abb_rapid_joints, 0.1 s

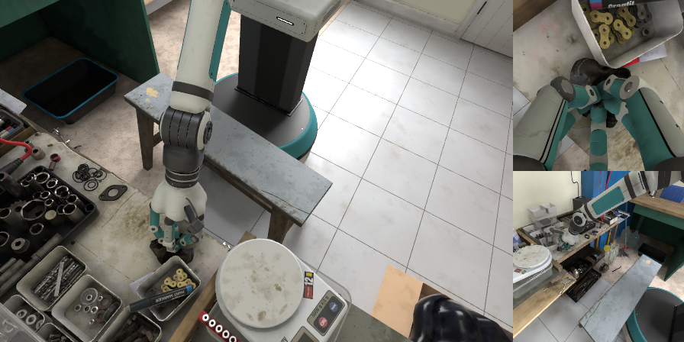R joints -18 57 72 0 21 108, 802 244 658, 47 15 -87, 4 -99 -15, 3, tips 0 -7 142, 10 -5 144, 7 8 144, -6 9 144, -9 -5 144. Torso joints 481. Camera 924 451 1259, -51 -22 -83, -52 85 9
MoveAbsJ [-18.2,57.4,71.9,-0.1,21.0,108.1], vmax, fine, tool0;
g_MoveTo 3.1;
Set_thumb [0.0,-7.3,142.2];
Set_index [9.5,-5.3,143.9];
Set_middle [7.3,7.8,144.0];
Set_ring [-6.1,8.8,144.2];
Set_little [-9.4,-5.1,144.2];
Set_torso [480.7];

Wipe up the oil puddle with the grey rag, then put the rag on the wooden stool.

MoveAbsJ [-19.2,57.4,72.1,-0.2,21.0,108.1], vmax, fine, tool0;
g_MoveTo 22.2;
Set_thumb [0.0,11.5,127.0];
Set_index [-21.1,6.6,116.1];
Set_middle [-13.5,-18.7,115.3];
Set_ring [13.4,-18.7,115.6];
Set_little [22.2,7.7,115.5];
